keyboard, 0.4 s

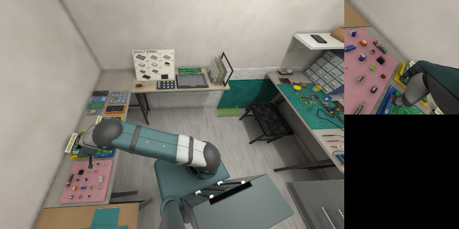R -543 808 182, -1 100 8, -100 -1 3, 28, tips 15 17 125, 15 77 126, 6 44 74. Base. Camera 1684, 0 84 54, 100 0 0

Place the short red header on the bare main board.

> a23 f10 s33 q3 l1 x20 thumb 0 11 0 index 0 -10 0
